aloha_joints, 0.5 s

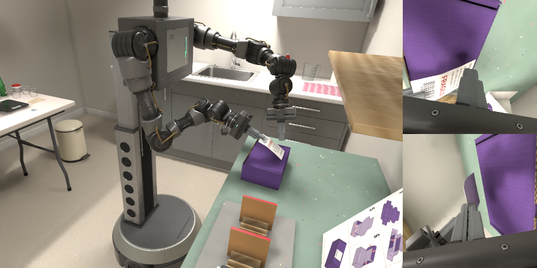R joints 9 -3 -45 113 66 -40 -119, 558 -108 1013, 94 -9 -34, -34 2 -94, 0. L joints 82 0 -89 61 -63 -8 54, 634 -68 1012, 22 -35 -91, 97 -2 24, 0. Torso joints 853. Base. Camera 651 -1079 1491, -30 84 -45, 93 36 5
[1.432, -0.007, -1.549, 1.069, -1.094, -0.147, 0.948, 0.00, 0.149, -0.060, -0.783, 1.972, 1.152, -0.701, -2.081, 0.00, 0.853, 0.000, 0.000, 0.000]

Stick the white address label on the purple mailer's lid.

[1.378, -0.103, -1.585, 0.937, -1.030, -0.154, 0.902, 0.00, 0.109, -0.019, -0.805, 1.893, 1.079, -0.633, -1.929, 0.00, 0.853, 0.000, 0.000, 0.000]
